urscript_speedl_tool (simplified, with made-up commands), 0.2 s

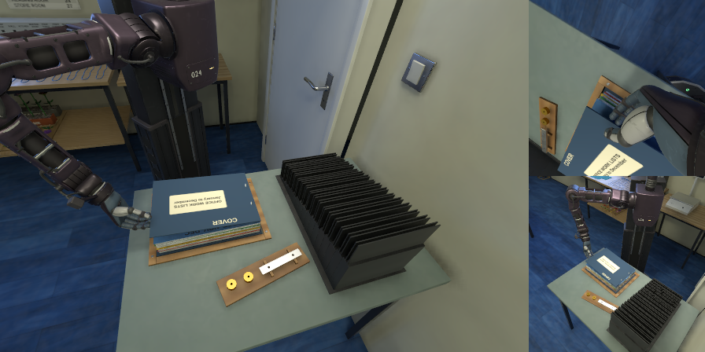R -284 564 389, 97 24 -1, -24 96 -15, 14, tips 13 27 105, 17 53 106, 4 52 105, -10 53 102, -24 53 92. Base. Camera 660, 4 70 72, 100 -6 0

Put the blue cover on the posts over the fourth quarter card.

speedl(in_tool([0.039, -0.017, -0.092, -0.07, 0.01, -0.05]), a=5)
rq_move(212)
set_thumb([0.000, 0.000, 0.000])
set_index([0.000, -0.004, -0.005])
set_middle([-0.005, 0.006, 0.001])
set_ring([0.000, -0.011, 0.001])
set_little([0.000, 0.000, 0.000])
set_base([0.000, 0.000, 0.00])
